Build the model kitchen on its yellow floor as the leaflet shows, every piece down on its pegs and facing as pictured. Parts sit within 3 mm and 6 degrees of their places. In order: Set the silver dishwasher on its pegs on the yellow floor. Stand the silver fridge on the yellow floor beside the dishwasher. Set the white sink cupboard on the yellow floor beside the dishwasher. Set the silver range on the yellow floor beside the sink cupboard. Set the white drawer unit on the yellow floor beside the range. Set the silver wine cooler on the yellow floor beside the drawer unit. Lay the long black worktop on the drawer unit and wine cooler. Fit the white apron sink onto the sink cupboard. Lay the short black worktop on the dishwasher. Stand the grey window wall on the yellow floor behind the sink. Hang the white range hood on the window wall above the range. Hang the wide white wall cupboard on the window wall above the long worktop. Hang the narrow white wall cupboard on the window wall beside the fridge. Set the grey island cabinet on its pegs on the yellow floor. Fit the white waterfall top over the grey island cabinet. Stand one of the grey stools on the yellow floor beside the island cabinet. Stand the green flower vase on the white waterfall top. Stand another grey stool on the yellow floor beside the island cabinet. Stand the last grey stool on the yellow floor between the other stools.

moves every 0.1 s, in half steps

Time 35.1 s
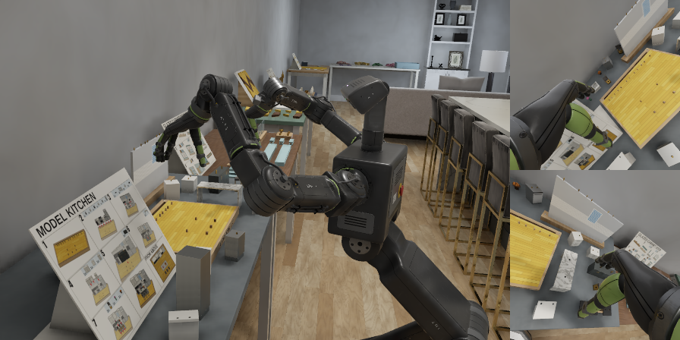C516 R494596675500600499410501543096t515488623i521606624m504606625r487607622l472604602e565572721 L457583567500600500590500456096t515512623i521394624m504394625r487393622l472396602e512584509

R503498502 L503498502
R503494502 L504494501
R503486500e498488499 L503484500e500488500
R503474500e498474499 L502472501e500474500
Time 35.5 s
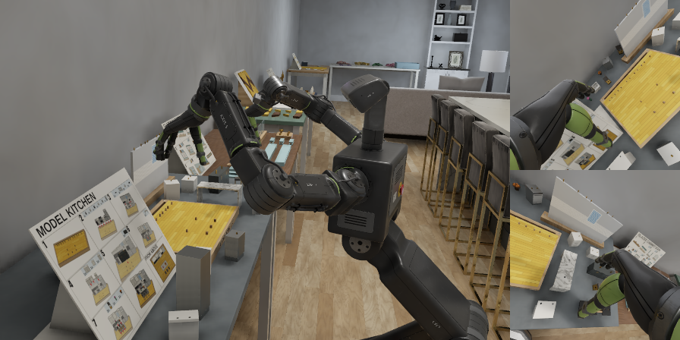C516 R494594675500600499410501543096t515488623i521606624m504606625r487607622l472604602e565571721 L457581567500600501590500456096t515512623i521394624m504394625r487393622l472396602e512583509

R502462501e500464500 L503460502e500464500
R503452502e500458497 L503452502e499458502
R504448501e500456497 L504448501e498456503
R504456501e498458499 L504454501e500460500
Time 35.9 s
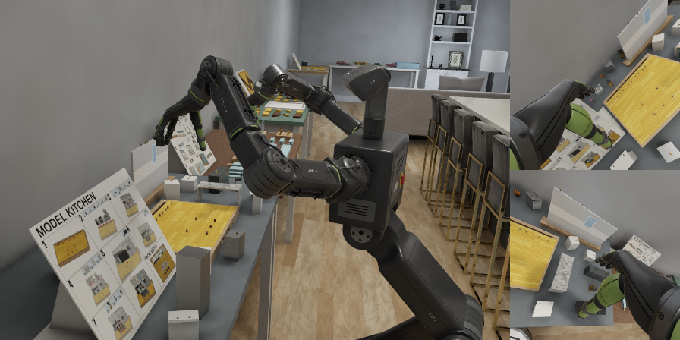C516 R494584675500600499410501543096t515488623i521606624m504606625r487607622l472604602e565562720 L457571567500600501590500456096t515512623i521394624m504394625r487393622l472396602e511574510

R503456500e498458499 L502454501e500458500
R502456501e498458499 L502456501e500460500
R502456501e500458500 L504456501e500460500
R504456501e500458500 L504456501e501460498
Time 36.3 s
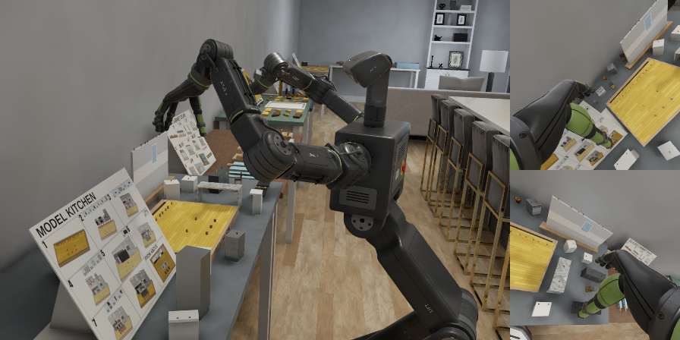C516 R494576675500600499410501543096t515488623i521606624m504606625r487607622l472604602e565553720 L457563567500600501590500456096t515512623i521394624m504394625r487393622l472396602e511565510

R504458501e500460500 L504456501e501458498
R504458501e500460500 L502458501e500460500
R503458502e500460500 L502458501e500460500
R503460502e500462500 L503460502e500462500
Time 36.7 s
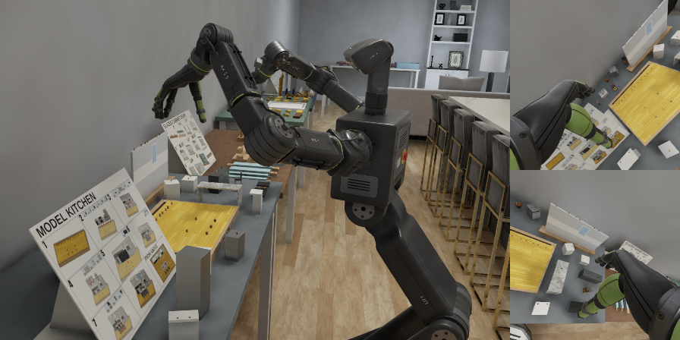C516 R494566675500600499410501543096t515488623i521606624m504606625r487607622l472604602e565544720 L457553567500600501590500456096t515512623i521394624m504394625r487393622l472396602e511556510

R502462501e498464499 L504460501e501464498
R503462500e498464499 L504462501e500464500
R504460501e498462499 L504458501e500462500
R504462501e500464500 L504460501e500464500
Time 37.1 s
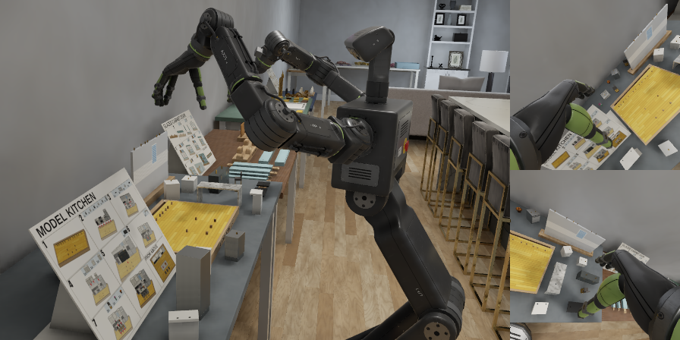C516 R494558675500600499410501543096t515488623i521606624m504606625r487607622l472604602e565535720 L457545567500600501590500456096t515512623i521394624m504394625r487393622l472396602e511547510

R503468502e499468502 L503468502e501468498
R503480502e498474503 L503480502e502476494
hold
hold
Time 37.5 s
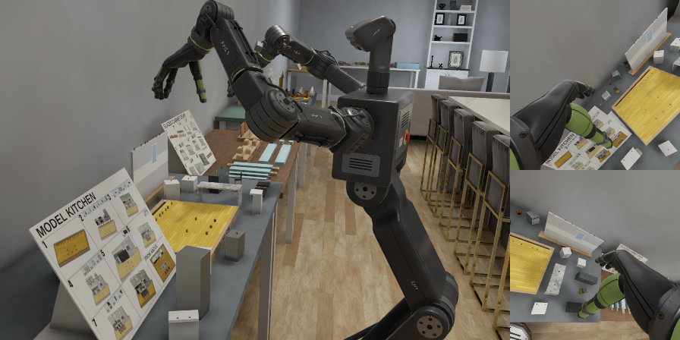C516 R494554675500600499410500543096t515488623i521606624m504606625r487607622l472604602e565530721 L457541567500600501590501456096t515512623i521394624m504394625r487393622l472396602e512542509

hold
hold
hold
hold
Lr500504501
